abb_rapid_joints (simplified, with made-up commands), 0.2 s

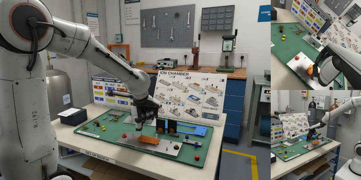R joints 11 -4 126 20 29 -48, 567 -36 83, 0 0 -100, 99 14 0, 3, tips 25 49 154, 26 82 156, 9 64 89, -14 60 80, -31 60 73. Torso joints 439. Base. Camera -169 -343 491, 88 40 -27, 40 -91 -3
MoveAbsJ [11.2,-4.2,125.6,19.9,29.3,-48.1], v10, fine, tool0;
g_MoveTo 2.8;
Set_thumb [24.5,48.9,153.8];
Set_index [25.7,82.2,156.5];
Set_middle [9.3,63.8,89.3];
Set_ring [-14.1,60.3,79.9];
Set_little [-31.3,59.8,72.5];
Set_torso [438.8];
Set_base [0.0,0.0,0.0];

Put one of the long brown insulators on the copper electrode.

MoveAbsJ [11.3,-3.9,125.6,20.2,29.1,-48.4], v10, fine, tool0;
g_MoveTo 0.0;
Set_thumb [24.6,52.8,152.1];
Set_index [26.5,77.7,154.5];
Set_middle [9.3,63.9,89.2];
Set_ring [-14.3,60.6,79.8];
Set_little [-30.8,59.8,72.4];
